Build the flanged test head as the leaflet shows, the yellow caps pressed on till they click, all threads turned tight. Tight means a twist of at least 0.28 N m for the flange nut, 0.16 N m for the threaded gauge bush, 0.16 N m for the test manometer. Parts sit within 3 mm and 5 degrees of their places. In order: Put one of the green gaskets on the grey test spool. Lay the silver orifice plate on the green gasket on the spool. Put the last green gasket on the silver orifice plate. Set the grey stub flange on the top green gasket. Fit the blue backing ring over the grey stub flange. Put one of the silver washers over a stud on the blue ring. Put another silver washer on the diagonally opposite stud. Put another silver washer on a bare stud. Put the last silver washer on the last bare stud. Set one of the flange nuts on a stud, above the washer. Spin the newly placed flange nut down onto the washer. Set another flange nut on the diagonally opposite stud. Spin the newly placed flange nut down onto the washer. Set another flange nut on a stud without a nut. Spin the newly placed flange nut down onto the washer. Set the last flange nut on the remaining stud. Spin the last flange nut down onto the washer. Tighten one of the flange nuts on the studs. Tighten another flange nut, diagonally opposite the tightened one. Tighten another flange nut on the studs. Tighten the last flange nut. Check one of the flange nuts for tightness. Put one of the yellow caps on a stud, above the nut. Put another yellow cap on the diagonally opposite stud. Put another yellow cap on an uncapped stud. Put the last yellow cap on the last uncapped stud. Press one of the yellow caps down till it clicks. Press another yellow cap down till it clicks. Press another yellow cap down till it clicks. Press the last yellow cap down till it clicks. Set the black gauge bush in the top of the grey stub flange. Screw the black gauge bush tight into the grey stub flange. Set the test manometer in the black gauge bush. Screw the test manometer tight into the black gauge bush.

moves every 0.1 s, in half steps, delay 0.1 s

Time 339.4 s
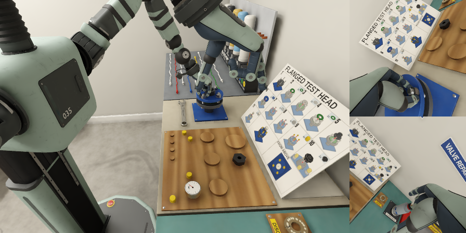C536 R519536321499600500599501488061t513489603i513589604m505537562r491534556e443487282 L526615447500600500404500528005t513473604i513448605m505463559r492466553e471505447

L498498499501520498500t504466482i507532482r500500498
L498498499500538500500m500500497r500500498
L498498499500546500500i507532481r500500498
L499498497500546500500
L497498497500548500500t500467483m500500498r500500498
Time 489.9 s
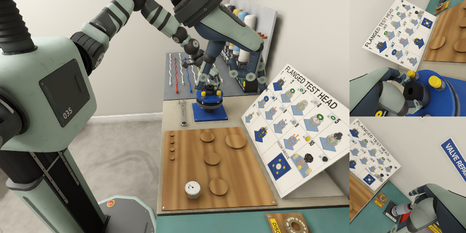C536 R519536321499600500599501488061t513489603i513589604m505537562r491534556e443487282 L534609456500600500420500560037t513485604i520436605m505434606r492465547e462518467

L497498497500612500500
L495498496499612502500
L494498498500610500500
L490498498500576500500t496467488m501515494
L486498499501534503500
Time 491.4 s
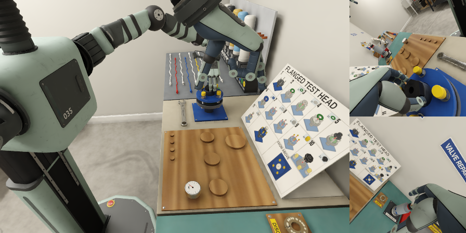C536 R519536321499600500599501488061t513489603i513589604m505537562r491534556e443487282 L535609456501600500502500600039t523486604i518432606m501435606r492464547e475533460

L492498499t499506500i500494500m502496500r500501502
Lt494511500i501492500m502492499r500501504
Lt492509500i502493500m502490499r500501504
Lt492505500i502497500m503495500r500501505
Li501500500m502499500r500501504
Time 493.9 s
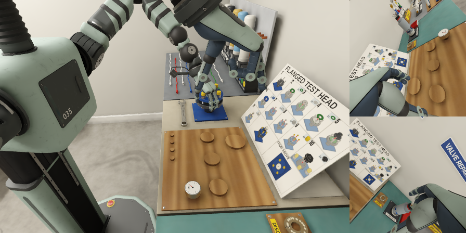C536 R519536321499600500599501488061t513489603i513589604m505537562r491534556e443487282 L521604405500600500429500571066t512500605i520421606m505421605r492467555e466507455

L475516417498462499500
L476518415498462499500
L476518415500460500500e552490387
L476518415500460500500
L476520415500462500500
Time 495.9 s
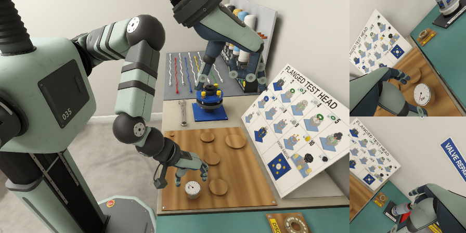C536 R519536320499600500599501488061t513489603i513589604m505537562r491534556e443487282 L504623338500600500404500472066t512500605i520421606m505421605r492467555e480528372

hold
L500498504
hold
hold
hold
L501516503
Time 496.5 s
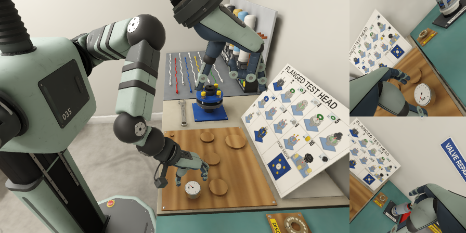C536 R519536320499600500599501488061t513489603i513589604m505537562r491534556e443487282 L505623339500600500404500472066t512500605i520421606m505421605r492467555e480528373

L504534501
L502540501
L502538501
L502532501e506530500
L499526502e507530503
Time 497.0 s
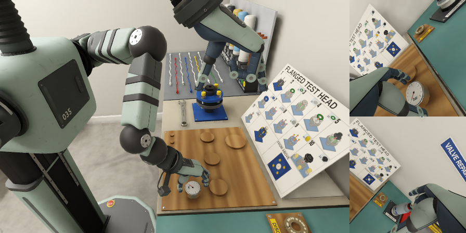C536 R519536320499600500599501488061t513489603i513589604m505537562r491534556e443487282 L506632338500600500404500472066t512500605i520421606m505421605r492467555e480535371

L499514504e507520505
L499502502500500500500e503506503
L497498501
Lt500499500m500502500
Lt500496500i500503500m500505500
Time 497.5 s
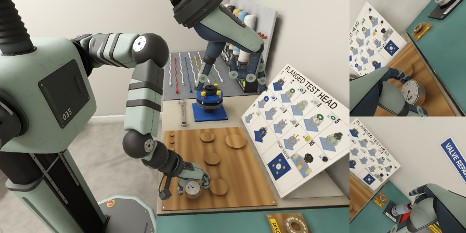C536 R519536320499600500599501488061t513489603i513589604m505537562r491534556e443487282 L506634338500600500404500472066t512500605i520421606m505422605r492467555e481538371

hold
Lt500496500m500505500
Lt500496500i500503500m500505500
Lt500496500i500503500m500505500
Lt500496500i500503500m500505500
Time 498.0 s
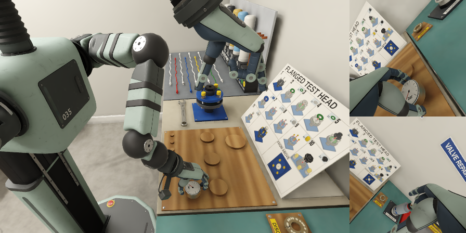C536 R519536320499600500599501488061t513489603i513589604m505537562r491534556e443487282 L506634338500600500404500472054t513494605i520426606m505429605r492467555e481537371

Lt500496500i500503500m500505500
Lt500496500i500503500m500505500
Lt500496500i500503500m500505500
Lt500501500i500504500m501500500
hold
Li500504500
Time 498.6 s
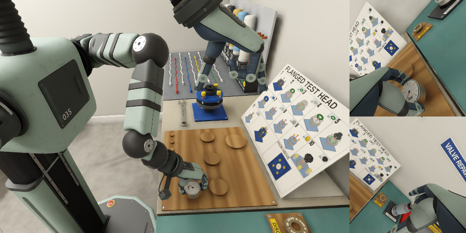C536 R519536320499600500599501488061t513489603i513589604m505537562r491534556e443487282 L506634338500600500404500472047t513492605i520431606m505433606r492467555e481537371

Li500505500
hold
Lt500495499i500502499m499503499
Lt501485499i500505499m499507498r500499498
Lt501477496i499510498m499511497r500500497
Lt501477496i499511498m500511497
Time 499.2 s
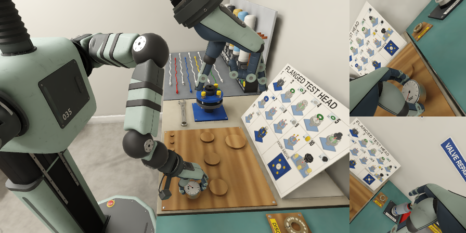C536 R519536320499600500599501488061t513489603i513589604m505537562r491534556e443487282 L506634338500600500404500472044t513490604i520433605m505434605r492466554e481537371

Lt501477496i499513498m500513497r500500498
Li499514498r500500498
Lr500500498
Lt502476495i499513498r500500498
hold
L499494502r500500498
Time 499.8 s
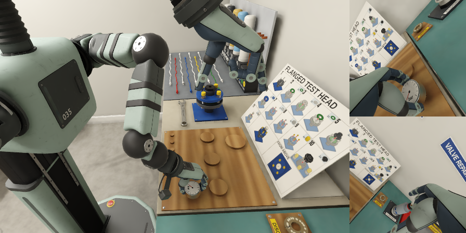C536 R519536320499600500599501488061t513489603i513589604m505537562r491534556e443487282 L506634338500600500404500472042t512490605i520434605m505435605r492466550e481537371

L499486502
L499472502
L500458506r500499499
L504444527
L511438554
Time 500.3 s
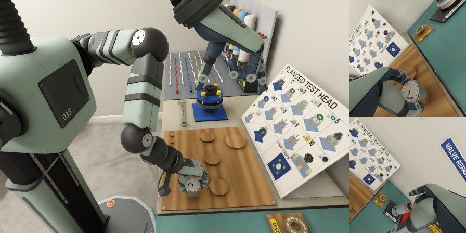C536 R519536320499600500599501488061t513489603i513589604m505537562r491534556e443487282 L506627339500600500404500472042t513490604i520434605m505435605r492466548e482531374

L518444578e513432564
L521454592499500502500r500499499e512434574
L521460599
L523464600
L523468600
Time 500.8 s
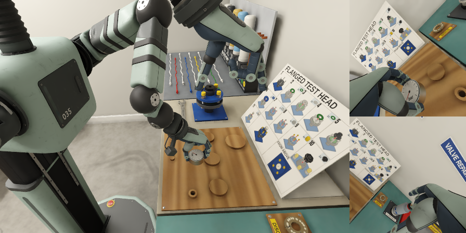C536 R519536320499600500599501488061t513489603i513589604m505537562r491534556e443487282 L511615361500600500404500472042t513490604i520434605m505435605r492464547e485515395

L523470600
L523470600
L524470602e490484617
L524472602499500502500
L524474602
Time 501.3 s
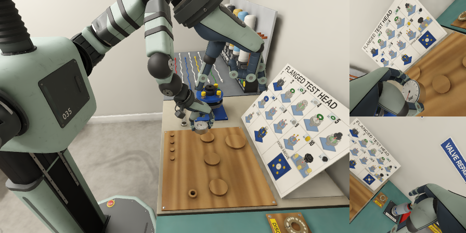C536 R519536320499600500599501488061t513489603i513589604m505537562r491534556e443487282 L518607388499600500404499472042t513490604i520434605m505435605r492464547e483509425

L523474600
L523476600
L525476600
L525478600
L523478600e445526590
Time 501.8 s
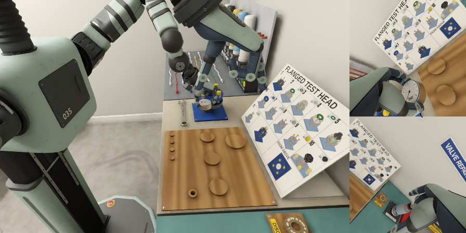C536 R519536321499600500599501488061t513489603i513589604m505537562r491534556e443487282 L524601415498600499404498472042t513490604i520434605m505435605r492464547e470509453

L525478600
L525482600
L525484600
L523486598e458540550
L521490588e469540539
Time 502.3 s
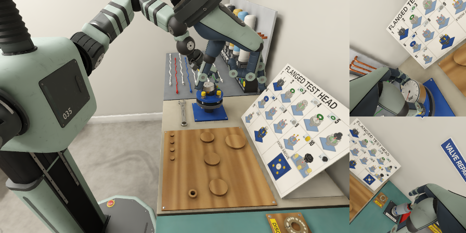C536 R519536321499600500599501488061t513489603i513589604m505537562r491534556e443487282 L531597443498600499404498472042t513490604i520434605m505435605r492464547e455518471

L514498566
L509504542
L503504520
hold
hold
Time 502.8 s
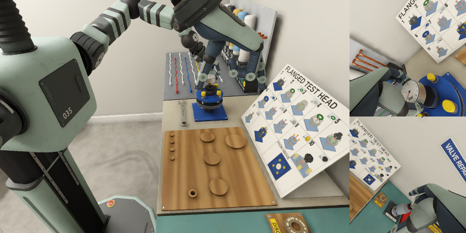C536 R519536321499600500599501488061t513489603i513589604m505537562r491534556e443487282 L534598456498600499404498473042t513490604i520434605m505435605r492464547e452523475

hold
hold
hold
L497496497
L498496495
